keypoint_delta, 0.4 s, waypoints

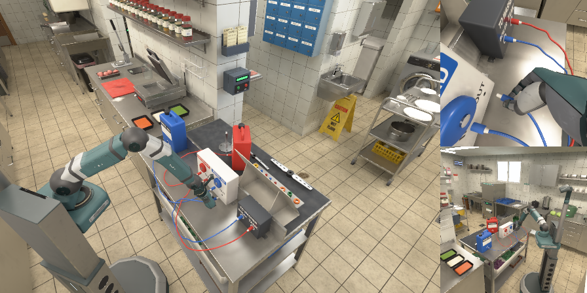R -34 1065 822, 16 74 66, 38 57 -73, 2, tips 19 35 124, 16 59 125, 6 45 63. Base. Camera 1138, 0 64 77, 100 -1 0

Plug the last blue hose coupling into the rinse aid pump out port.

R511506507503502498500497504t497518493i503479491m500500501 B500500500
